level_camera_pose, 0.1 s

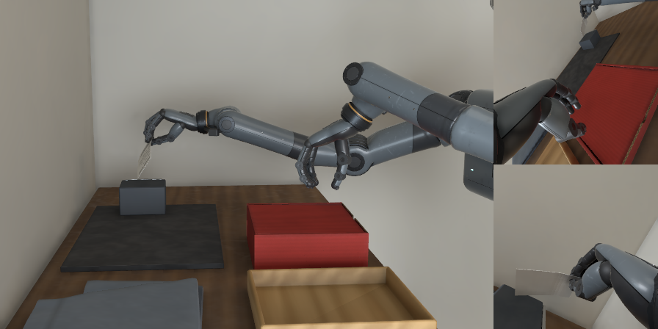R -260 256 1916, -74 68 4, -68 -74 4, 0, tips 17 40 121, 24 51 123, 6 56 124, -13 51 121. L 158 274 1417, -4 100 -2, 93 3 -37, 29, tips 17 -24 123, 26 -69 124, 6 -69 124, -15 -70 121. Base. Camera 454, 0 17 99, 100 0 0
R435564729426568504432426504000t500500500i500500500m500500500r500500500 L539569604496600498593503463029t500500500i500500500m500500500r500500500 B500500500

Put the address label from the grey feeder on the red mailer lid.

R436564728426568503432426503000t501512496i499492497m500497499r500499500
